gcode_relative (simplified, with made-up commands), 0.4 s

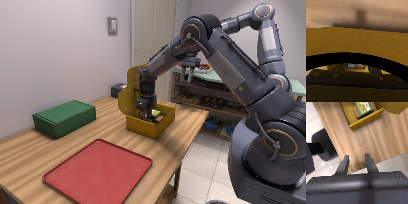R 468 -229 980, 0 27 -96, 94 -34 -9, 41. L 560 38 823, 0 1 -100, -1 -100 -1, 49. Base. Camera 190 683 1226, 43 -82 -38, -88 -48 4

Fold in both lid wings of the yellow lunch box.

T1 G91 G1 X34.7 Y6.0 Z6.0 A8.1 B-3.2 C5.7 S37.5
T2 G91 G1 X1.2 Y14.4 Z78.1 A-0.8 B-0.5 C-10.1 S37.5
